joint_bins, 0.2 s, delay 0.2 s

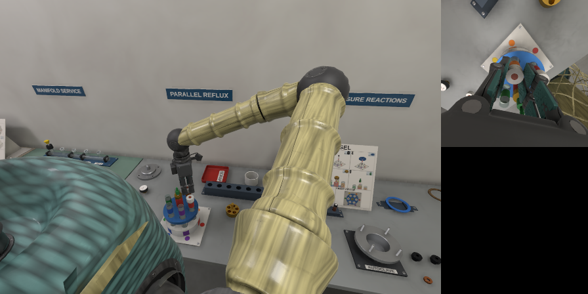R joints 107 13 63 112 -82 -64 -34, 580 122 185, 0 -1 -100, -79 -61 1, 27. Torso joints 747. Base. Camera 24 -238 789, 79 29 -54, 32 -95 -4

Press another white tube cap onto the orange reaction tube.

127 127 127 127 127 129 128 33 128 128 128 128
